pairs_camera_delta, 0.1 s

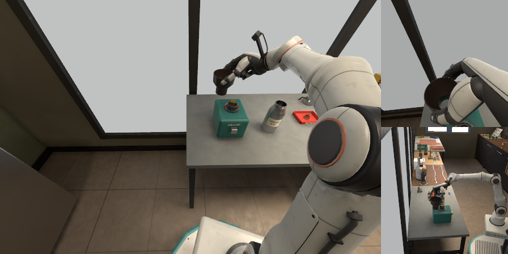R 171 -249 724, -68 35 64, 28 -68 67, 98, tips 21 8 177, 33 127 178, 9 127 178, -14 61 80, -31 59 72. Base. Camera 633, 0 -70 -72

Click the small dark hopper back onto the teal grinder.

position x=+28 y=+18 z=-36 rotation rx=-0.6 ry=+2.4 rz=+1.8 grip=-15 thumb thumb_x=+2 thumb_y=+48 thumb_z=-7 index index_x=-2 index_y=-22 index_z=+0 middle middle_x=+0 middle_y=-26 middle_z=-4 ring ring_x=+0 ring_y=+0 ring_z=+0 little little_x=+1 little_y=+0 little_z=+1 | base forward=+0 left=+0 turn_left=+0.0
